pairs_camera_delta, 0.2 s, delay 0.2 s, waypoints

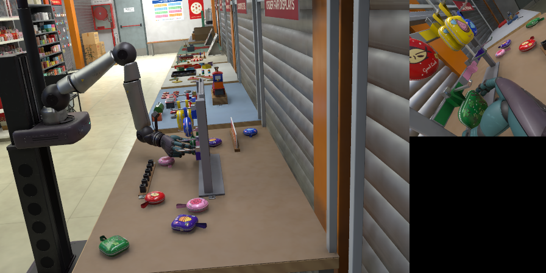R -52 36 1680, 99 13 5, 1 31 -95, 80, tips 15 -1 124, 24 94 126, 7 94 125, -10 41 63, -22 40 57. Base. Camera 617, -9 -95 -30

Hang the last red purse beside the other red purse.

position x=-13 y=+0 z=+0 grip=-1 thumb thumb_x=+0 thumb_y=+1 thumb_z=+0 index index_x=+0 index_y=+0 index_z=+0 middle middle_x=+0 middle_y=+1 middle_z=+0 ring ring_x=+0 ring_y=-1 ring_z=+2 little little_x=+1 little_y=+0 little_z=+2 | base forward=+0 left=+0 turn_left=+0.0
